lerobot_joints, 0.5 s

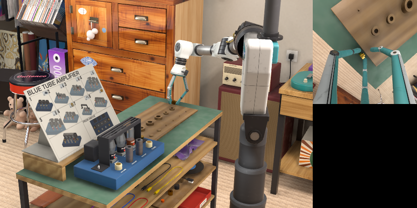R joints 15 66 -1 31 -99 85 123, 371 -745 19, 14 26 -96, 99 -1 15, 34, tips 0 -21 200, 22 13 200, -20 11 200. Torso joints 488. Base. Camera 149 1747 992, 12 -92 -37, -99 -13 1
{"j1.pos": 15.1, "j2.pos": 66.1, "j3.pos": -0.8, "j4.pos": 30.6, "j5.pos": -99.4, "j6.pos": 84.7, "j7.pos": 123.4, "grip.pos": 19, "thumb_x.pos": 0.0, "thumb_y.pos": -21.4, "thumb_z.pos": 200.0, "index_x.pos": 22.3, "index_y.pos": 13.3, "index_z.pos": 199.7, "middle_x.pos": -19.8, "middle_y.pos": 11.5, "middle_z.pos": 199.8, "t1.pos": 487.8, "forward.pos": 0.0, "left.pos": 0.0, "turn_left.pos": 0.0}

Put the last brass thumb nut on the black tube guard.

{"j1.pos": 15.1, "j2.pos": 66.1, "j3.pos": -0.8, "j4.pos": 30.6, "j5.pos": -99.4, "j6.pos": 84.7, "j7.pos": 123.4, "grip.pos": 16, "thumb_x.pos": 0.0, "thumb_y.pos": -17.3, "thumb_z.pos": 199.4, "index_x.pos": 22.1, "index_y.pos": 13.3, "index_z.pos": 199.7, "middle_x.pos": -15.8, "middle_y.pos": 8.7, "middle_z.pos": 199.5, "t1.pos": 487.8, "forward.pos": 0.0, "left.pos": -0.1, "turn_left.pos": 0.0}
